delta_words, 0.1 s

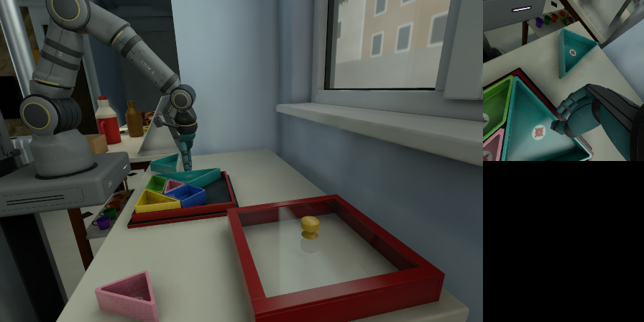R -185 235 723, 8 91 -41, -19 42 89, 16, tips 12 25 104, 17 54 105, 4 53 105. Base. Camera 1089, -2 29 96, 100 5 0

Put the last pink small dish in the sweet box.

R right 2 up 26 near 14 tipaway 2 cw 4 tipright 1 open 2t500499500i501501500m500501500 B500500500
